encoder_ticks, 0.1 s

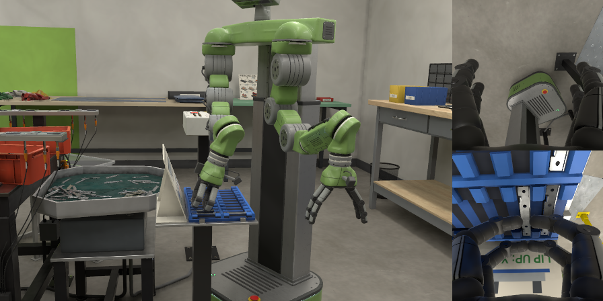R joints -54 41 6 55 115 125 128, 482 218 97, 29 -18 -94, 53 85 0, 7, tips 18 -13 131, 18 10 131, -18 7 130, -18 -7 130. L joints 64 -26 79 59 57 -144 138, 245 540 114, 0 0 -100, 83 -56 0, 126, tips 18 74 147, 18 -74 147, -18 -74 147, -18 74 147. Torso joints 538. Base. Camera 1234 1228 514, -63 -75 -18, -77 64 2
1428,2519,2114,2678,3361,3475,3509,7,18,-13,131,18,10,131,-18,7,130,-18,-7,130,2780,1747,2944,2715,2694,414,3622,126,18,74,147,18,-74,147,-18,-74,147,-18,74,147,538,0,0,2048

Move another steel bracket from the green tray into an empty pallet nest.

1428,2518,2117,2680,3357,3481,3504,14,18,-17,131,18,15,131,-18,14,130,-18,-14,130,2780,1747,2944,2715,2694,414,3622,126,18,74,147,18,-74,147,-18,-74,147,-18,74,147,538,0,0,2048
